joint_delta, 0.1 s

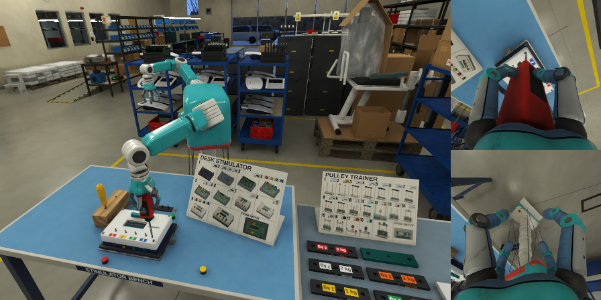R joints 110 93 -93 119 -66 89 45, 359 -360 322, -1 0 -100, -100 -1 1, 72, tips 0 -43 123, 43 0 123, 0 43 123, -43 0 123. L joints 48 117 -71 78 -61 76 52, 269 722 237, 1 -1 -100, 18 98 -1, 35, tips 0 24 121, 24 0 122, 0 -24 122, -24 0 122. Torso joints 554. Base. Camera 82 1439 800, -12 -88 -45, -99 15 -2

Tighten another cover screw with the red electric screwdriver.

R500501500501500500499499t500500499i500500499m500501500r500500500 L499499499501499498501485t500471482i459500467m500542466r541500469 B500500500
